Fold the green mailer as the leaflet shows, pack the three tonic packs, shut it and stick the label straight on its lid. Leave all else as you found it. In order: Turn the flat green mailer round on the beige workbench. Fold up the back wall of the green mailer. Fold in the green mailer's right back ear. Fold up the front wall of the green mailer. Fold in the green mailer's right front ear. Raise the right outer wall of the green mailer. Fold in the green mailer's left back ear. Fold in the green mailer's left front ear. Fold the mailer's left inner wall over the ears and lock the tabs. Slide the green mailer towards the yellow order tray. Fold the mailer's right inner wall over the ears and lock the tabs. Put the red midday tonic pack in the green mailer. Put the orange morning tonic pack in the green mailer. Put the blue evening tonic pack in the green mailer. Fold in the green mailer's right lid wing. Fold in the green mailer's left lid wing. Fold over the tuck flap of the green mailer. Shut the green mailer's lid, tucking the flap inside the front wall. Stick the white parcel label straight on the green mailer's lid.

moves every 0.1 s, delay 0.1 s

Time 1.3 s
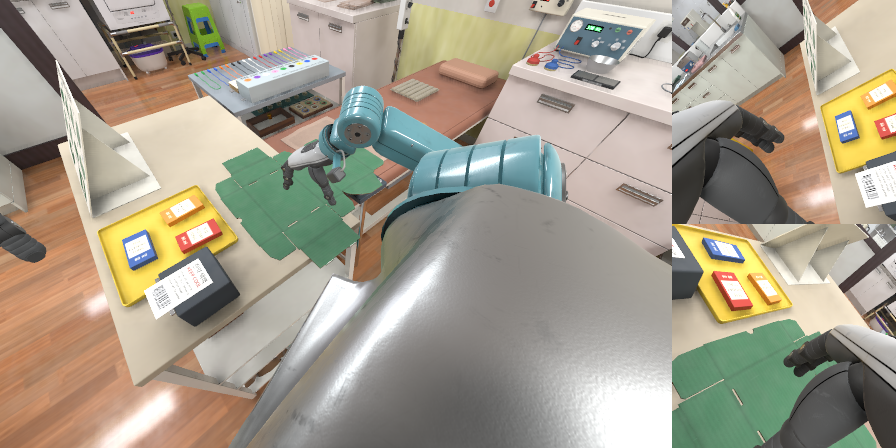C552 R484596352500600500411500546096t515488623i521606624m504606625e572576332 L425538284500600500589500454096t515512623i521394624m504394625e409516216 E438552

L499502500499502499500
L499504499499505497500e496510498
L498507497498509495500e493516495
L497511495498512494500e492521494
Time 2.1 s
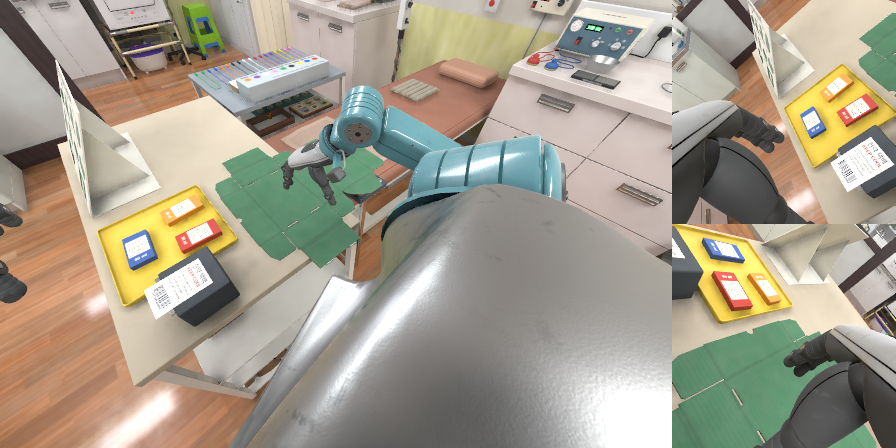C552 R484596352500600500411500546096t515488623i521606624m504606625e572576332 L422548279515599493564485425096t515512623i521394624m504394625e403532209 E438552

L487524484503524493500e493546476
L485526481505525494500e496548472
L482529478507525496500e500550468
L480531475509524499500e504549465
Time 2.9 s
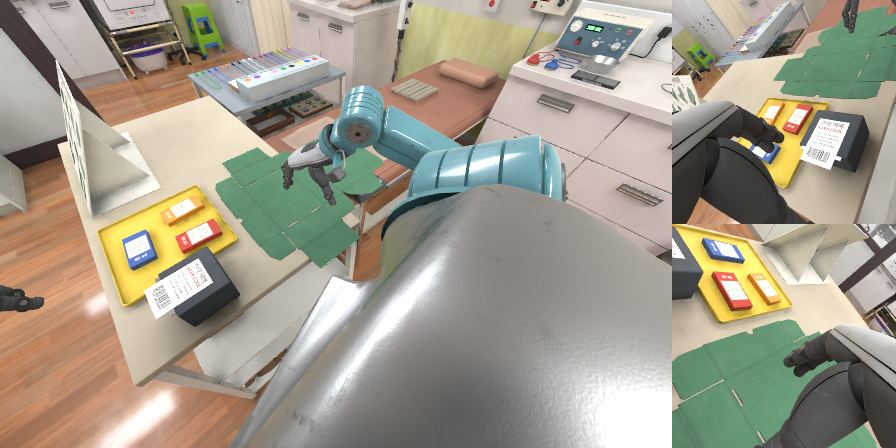C552 R484596352500600500411500546096t515488623i521606624m504606625e572576332 L407572260513599504507503400096t515512623i521394624m504394625e407572180 E438552

L480535463509516513500e524532455
L482533462507515515500e525525456
L484531461505513517500e526519458
L486528462504512517500e526514460
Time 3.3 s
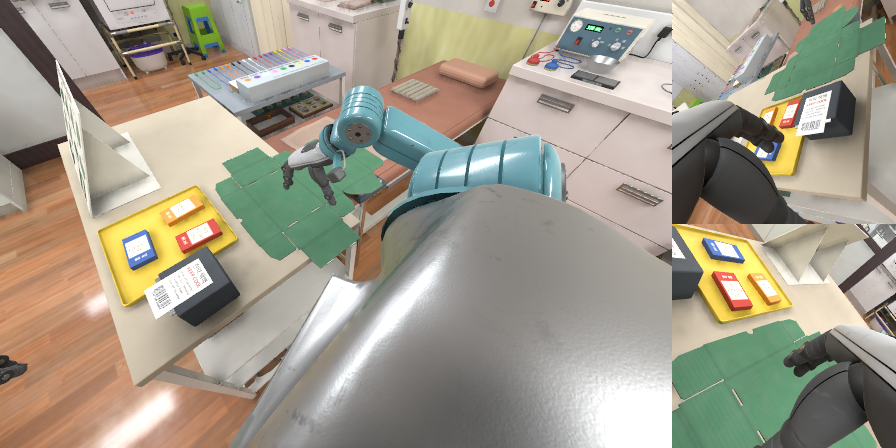C552 R484596352500600500411500546096t515488623i521606624m504606625e572576332 L399586244494599514483513402096t515512623i521394624m504394625e418583161 E438552

L488524465502511517500e524509464
L491520468501510517500e521505468
L493516471500510516500e519502472
L494512475499509514500e516499476
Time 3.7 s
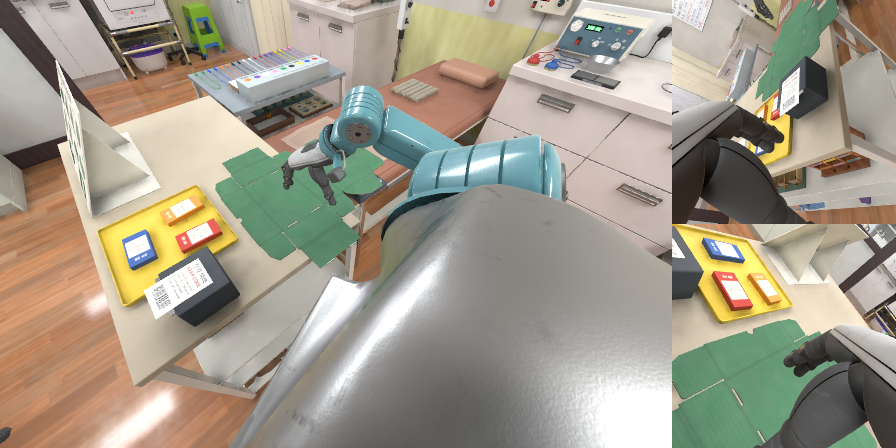C552 R484596352500600500411500546096t515488623i521606624m504606625e572576332 L394595230473594520466510407096t515512623i521394624m504394625e428586147 E438552

L495509479498507512500e513497481
L497507484498505509500
L498505489499504506500
L499502494499502503500
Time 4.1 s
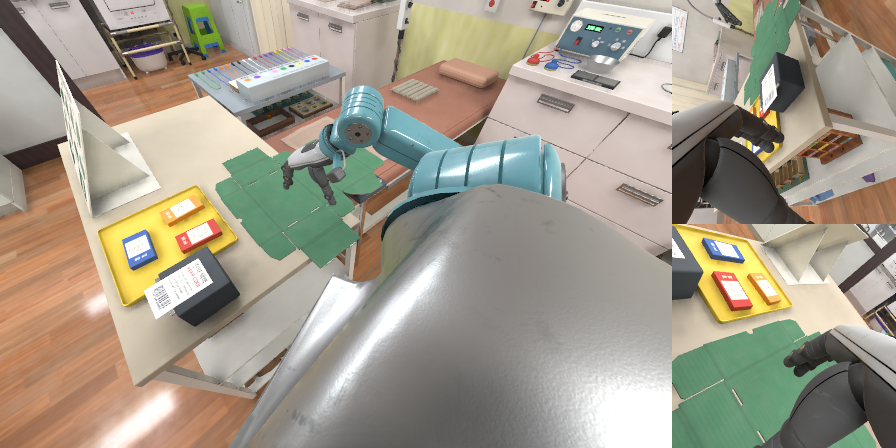C552 R484596352500600500411500546096t515488623i521606624m504606625e572576332 L392598223462590521457503410096t515512623i521394624m504394625e432585140 E438552

L499501498499501501500
hold
L500500500500500500500
hold
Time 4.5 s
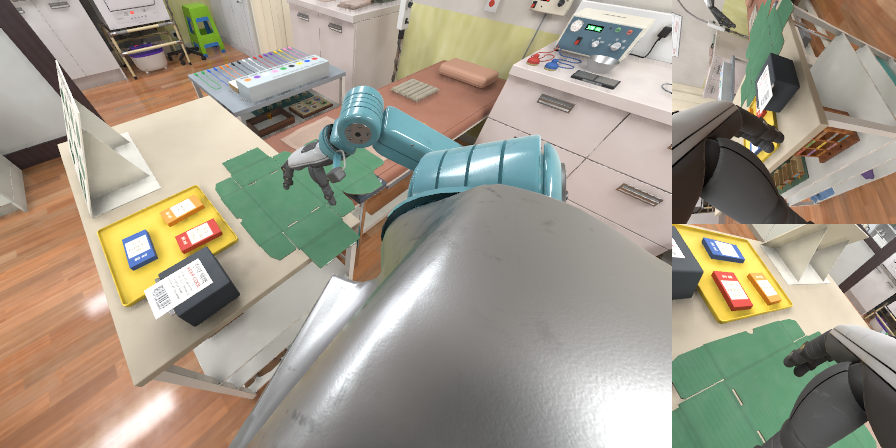C552 R484596352500600500411500546096t515488623i521606624m504606625e572576332 L392598222461590520456501410096t515512623i521394624m504394625e432585140 E438552

hold
R499500503500501500500
R497501511501503501500
R495502522501505503500e492509499
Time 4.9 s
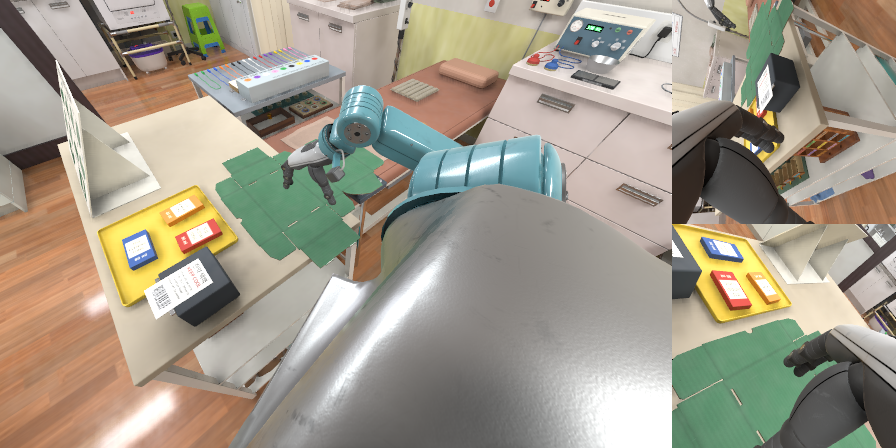C552 R483596354500600500412499548096t515488623i521606624m504606625e571576333 L392598222461590520456501410096t515512623i521394624m504394625e432585139 E438552

R492504533502508504500e487515498
R491506542502511505500e481517499
R490510548502513505500e477519499
R489514552502514504500e471521500
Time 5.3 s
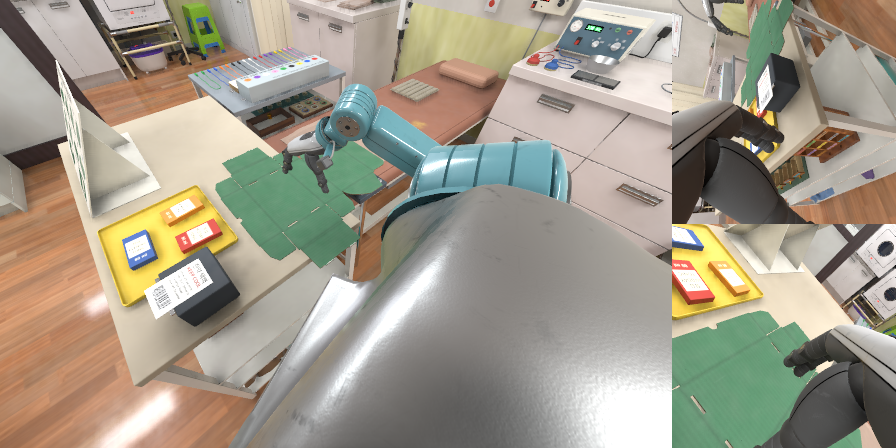C552 R479599370493600503420493560096t515488623i521606624m504606625e564583332 L392598222461590520456501410096t515512623i521394624m504394625e432585139 E438552

R487518554502514503500e465520501
R484522553501513502500e460519502
R481526549501512501500e455517503
R477528543501510499500e452513503
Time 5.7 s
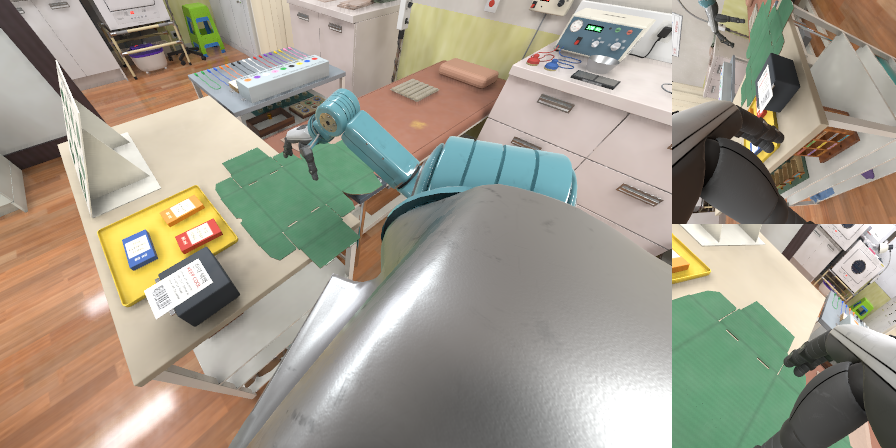C552 R473608392491599505433490574096t515488623i521606624m504606625e547590333 L392598222461590520456501410096t515512623i521394624m504394625e432585139 E438552

R472528535500508497500e449508503
R468526527500505496500e448503504
R465523520501503494500e450499504
R464518515502501493500e453495503
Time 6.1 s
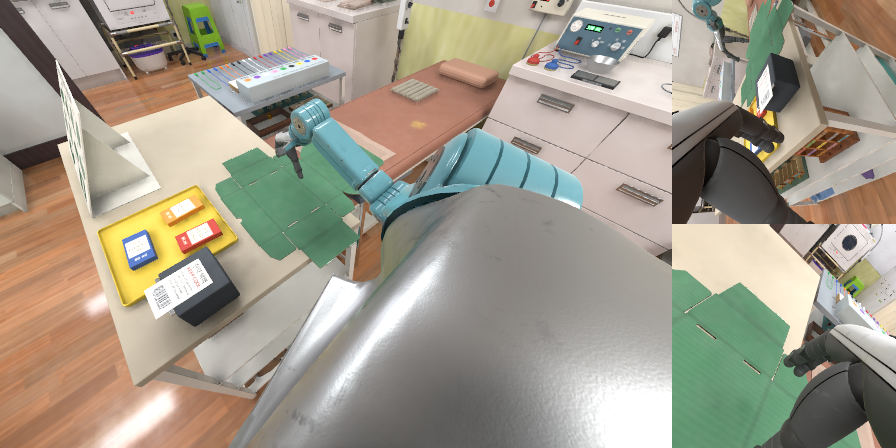C552 R460619405498600505439495579096t515488623i521606624m504606625e526592335 L392598222461590520456501410096t515512623i521394624m504394625e432585139 E438552

R466512510502499494500e458492502
R469508505502498494500e464491502
R473505503502498495500e470491501
R479502502502498496500e477492501
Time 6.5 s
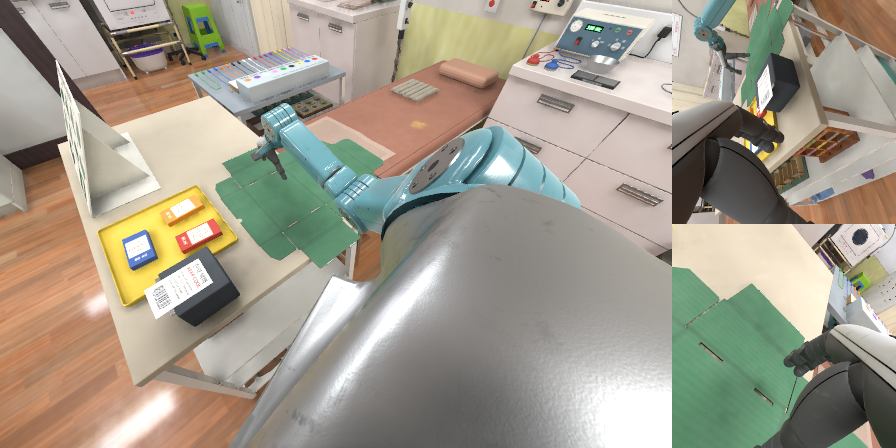C552 R447623408507600507437499578096t515488623i521606624m504606625e510588336 L392598222461590520456501410096t515512623i521394624m504394625e432585139 E438552

R487500501501498497500e486494500
R494500500
R498500500
hold
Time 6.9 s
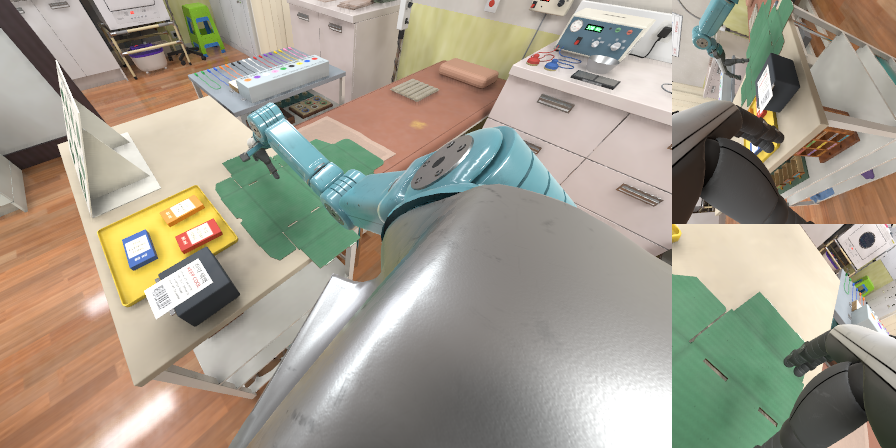C552 R444623408509599508436500577096t515488623i521606624m504606625e506586336 L392598222461590520456502410096t515512623i521394624m504394625e432585139 E438552

R500500500
hold
Rt500499500i500501500
Rt500494498i500507497m500504498
Rt500486493i500517491m500512493
Rt500480488i500521487m500515490
Rt500482486i500519485m500516488
Rt502488489m500513490
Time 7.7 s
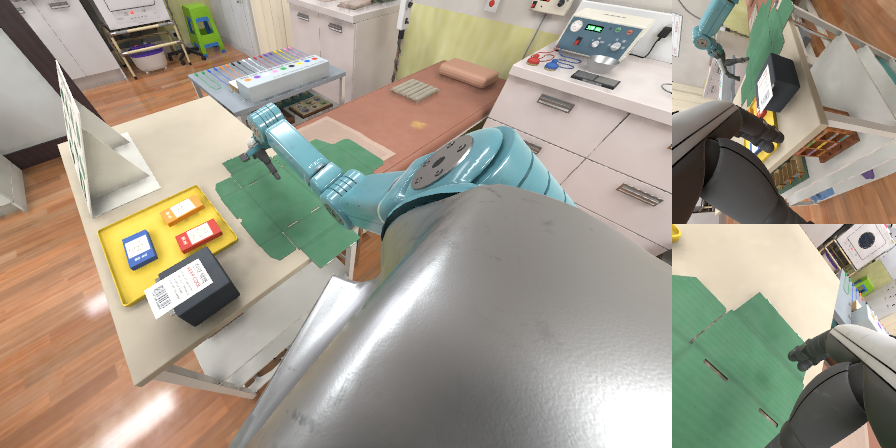C552 R444623408509599508436500577096t515469613i521624615m504621616e506586336 L392598222461590520456502410096t515512623i521394624m504394625e432585139 E438552

Rt501494494i500506492m500510492
Rt499498497
Rt499499499
R500504501 L494497501502497501500
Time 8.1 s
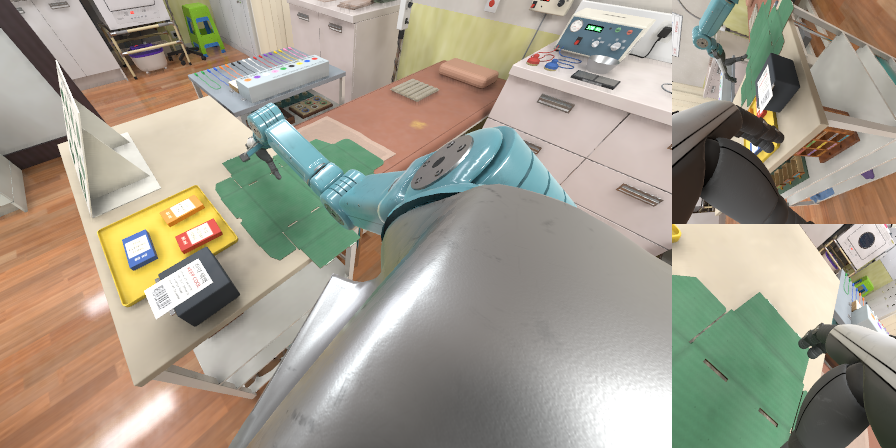C552 R444623408509599508436500577096t515464607i521630607m504630608e506586336 L392598222461590520456502410096t515512623i521394624m504394625e432585139 E438552

R500513502 L483490502505491503500
R499521502 L474485501507486504500
R499523503 L471483501508485505500
R500520503501501500500 L470482500508484505500
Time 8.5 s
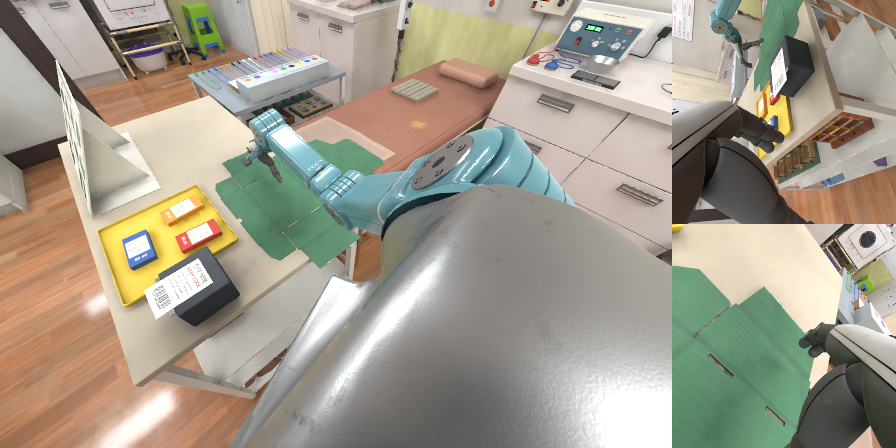C552 R444629409509599508436500577096t515464606i521630607m504631608e505587336 L384593223455587521469507405096t515512623i521394624m504394625e432585141 E438552

R500516502 L470481498508484505500e499505508
R500514500 L470480495508484505500e499505508
R500511500 L471480494508484505500e499505508
R500509500 L471480492508484506500
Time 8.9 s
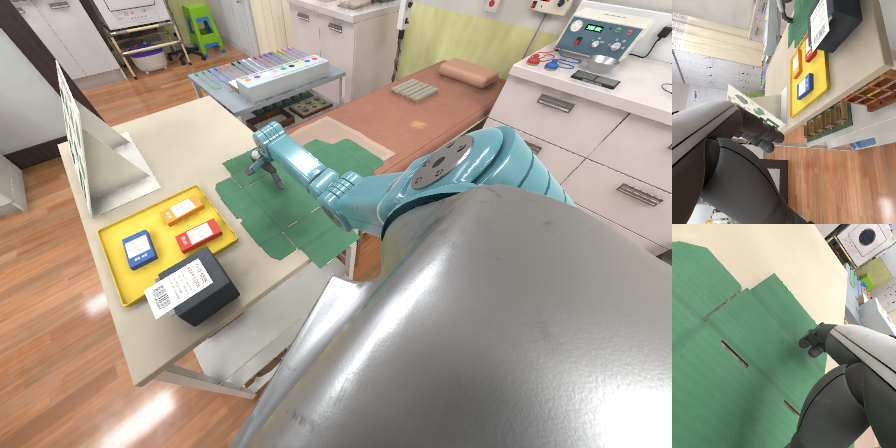C552 R444636410509599508437499577096t515463606i521630607m504631608e505587335 L371585221444581519491517402096t515512623i521394624m504394625e431587144 E438552

R500509500 L471480491508485506500
R500510500 L477484492506488504500
L488492497503493502500
Rt501501501m501499501 L496498501
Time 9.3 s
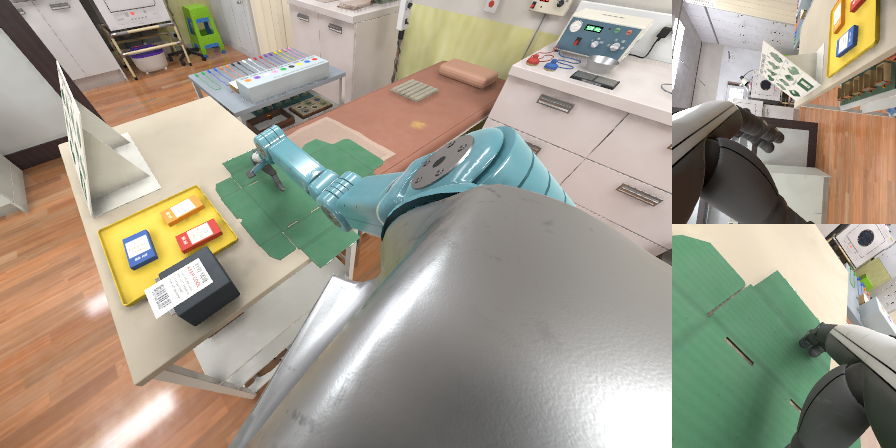C552 R443637410509599509437499577096t515463605i521630607m504631607e504587336 L360577218436575515509527404096t515512623i521394624m504394625e430588147 E438552

hold
Rt501502501
Rt501502502m501498502
Ri501499500
L499501502
Rm501498502 L499501503
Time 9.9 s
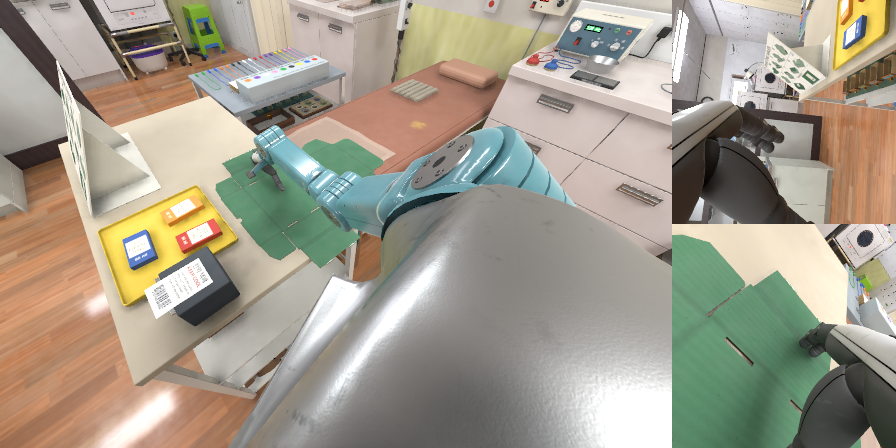C552 R443637410509599509437498577096t515463605i521630607m504631607e504587336 L360577218435575515509527404096t515512623i521394624m504394625e430588147 E438552

Rt501503503i500499501
hold
hold
R509509489499496499500m501498503 L510506507498504499500
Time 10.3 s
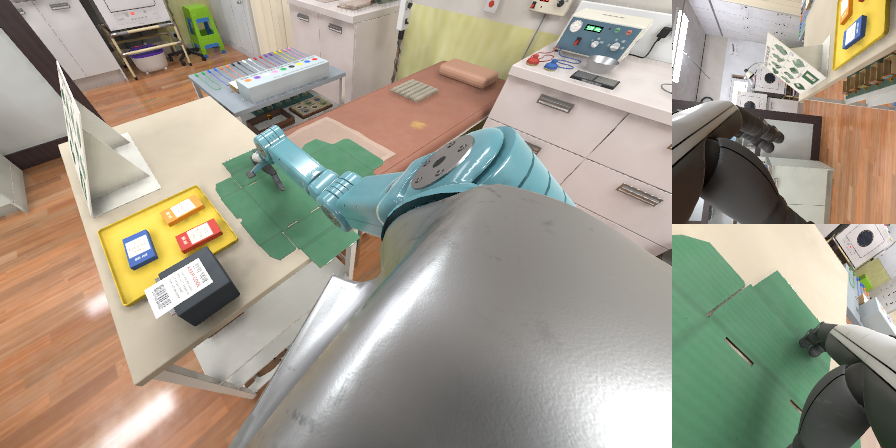C552 R443637410509599509437498577096t515463605i521630607m504631607e504587336 L359577218435575515509527404096t515512623i521394624m504394625e430588147 E438552

R517509480499493499500t501503504 L520511512496507498500
R522509474499492499500m501497502 L526513514495508497500
R523510473499492500500t501503503m501495502 L526513514495509497500
R523510474499492500500m501495502 L525514514496509497500
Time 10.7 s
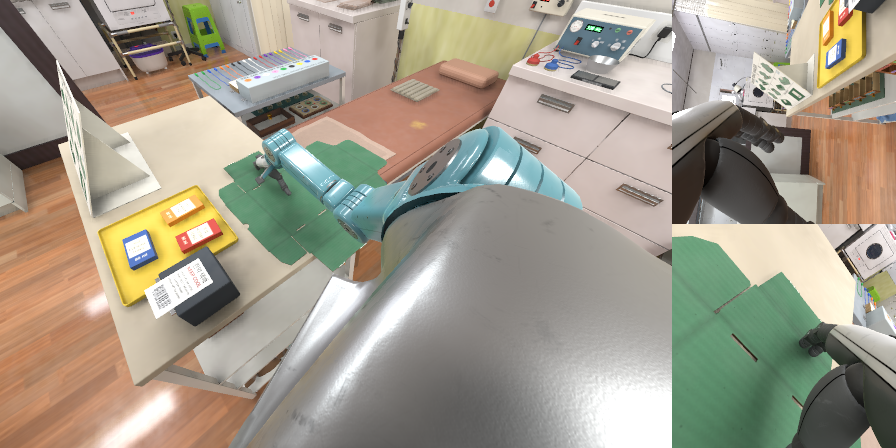C552 R450637402508599510429499571096t515464606i521630607m504632608e516594331 L369582224440578517499520402096t515512623i521394624m504394625e432589146 E438552

R523510474499492499500 L525514514496509497500e504504503
R524510473499492499500 L526513515496509497500
R524510473499491500500m501495502 L525513515495509497500
R525510473499490500500m501495503 L525514514495509497500
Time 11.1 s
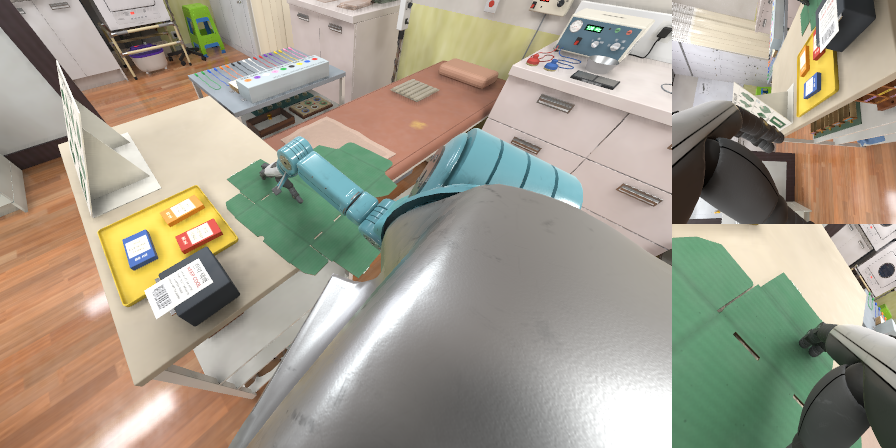C552 R458637392507599511422499562096t515464606i521630607m504631608e529599327 L380589229445582519487515402096t515512623i521394624m504394625e433590147 E438552

R525510473499489499500 L525513514496509497500
R525510473499489499500 L526513514496509497500
R525510473499488500500 L526513515495509497500
R525510473499488500500 L525513515495508497500
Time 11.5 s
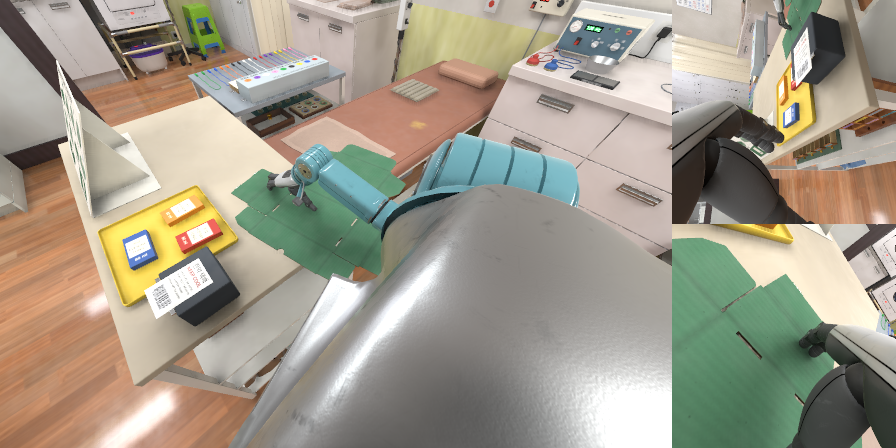C552 R469637380505599512412498548096t515464606i521630607m504631608e543599323 L393595236452585520473508404096t515512623i521394624m504394625e433591149 E438552

R524510473499488499500 L525513514496508497500
R523510474499487499500i501500501m502495502 L525513514496509497500
R523510475499486499500t503503502 L525514514495509497500e501507512
R522510476499486499500 L525513515495509497500
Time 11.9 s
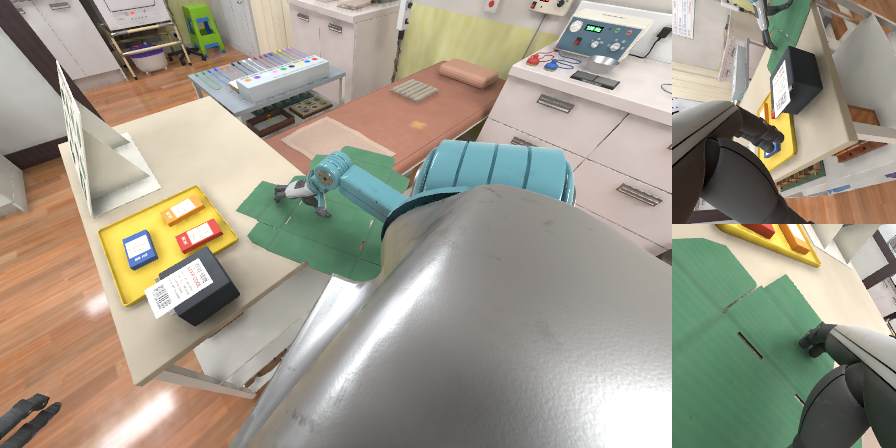C552 R477637371503599513405499531096t514464606i521630607m504631607e556597319 L404601242458589520462503408096t515512623i521394624m504394625e433593153 E438552

R521510477498487500500i501499501 L524512514496508498500
R515510484498492500500m502495503 L515508509498505498500
L506503503499502499500
R503510496499499499500
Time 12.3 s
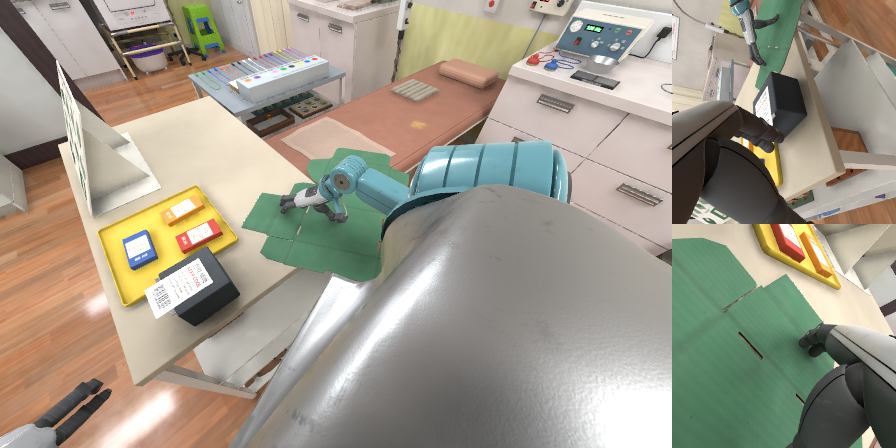C552 R481637367502599513403499523096t514464606i521630607m504631608e563594318 L409604245461590520456501410096t515512623i521394624m504394625e433595156 E438552

Ri501498501
R503510497t504502503m502495504
Rt504502502
Rt504501502m503494504
hold
Rt505501501
Rt505502502i501499500 L500500500
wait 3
R508510490498492499500i500500501
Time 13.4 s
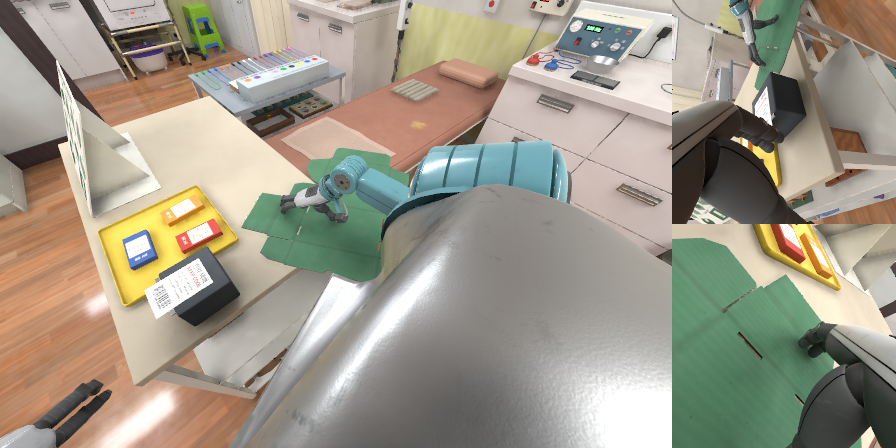C552 R481637367501599514403498522096t515464606i522629607m504630608e563594318 L409604244461590520456501410096t515512623i521394624m504394625e433594156 E438552

R512510483499485499500
R512510481499482499500m503495503e515490500
R509510482499481499500i499500500
R505511482498481498500
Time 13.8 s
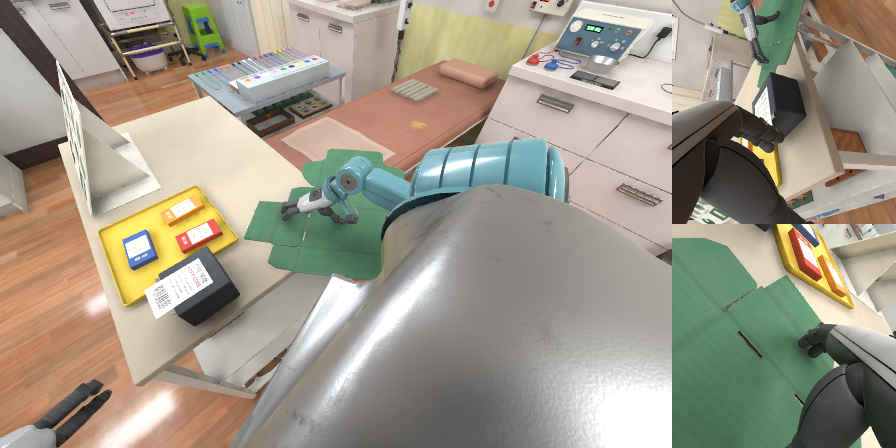C552 R484637362499599514400498503096t516463606i522629608m504630608e569590319 L409604244461590520456501410096t515512623i521394624m504394625e433594156 E438552

R502511482498481498500t503502502
R502510481499480498500
R503510482499480498500t501502502m505496503
R503510482498480498500t500503502i501499500m505496503
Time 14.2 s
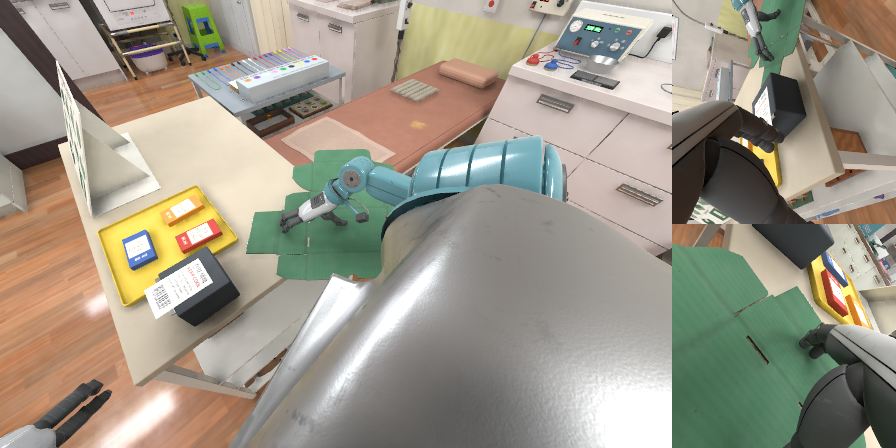C552 R484637355495599514403499477096t518463606i520630607m502630608e571586323 L409604244461590520456501410096t515512623i521394624m504394625e433594156 E438552

R504510482498480498500
R503510482499480498500t500503502m506495503
R501510483499480498500t500503503
R497509486499480498500t499503503
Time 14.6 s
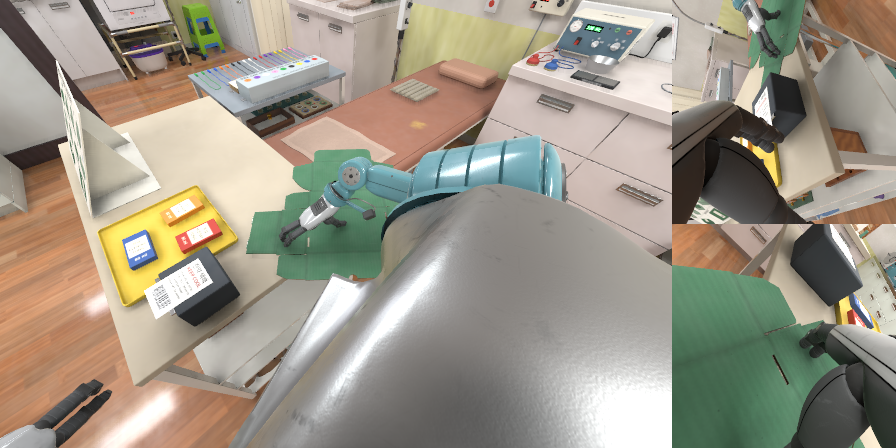C552 R484637350492599512412498453096t517462605i521630606m503631607e570583327 L409604244461590520456501410096t515512623i521394624m504394625e433594156 E438552

R494509488500480498500m506495504
R493510489500479498500t498504503i501500501m506495504
R494510489500479497500
R496510491500479497500t498504503
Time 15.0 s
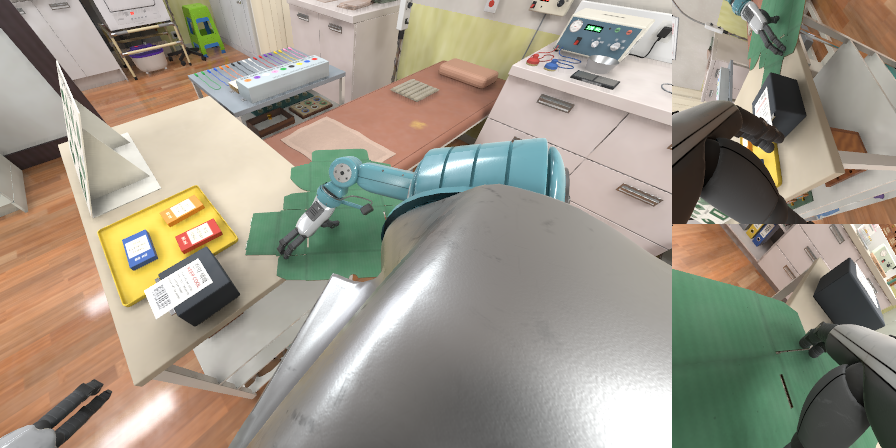C552 R481637345489599509427498432096t516462605i521630607m505631608e565582333 L409604244461590520456501410096t515512623i521394624m504394625e433594156 E438552

R497509492500481498500t498504503
R499509494500487498500
Ri502499501
Ri502499501
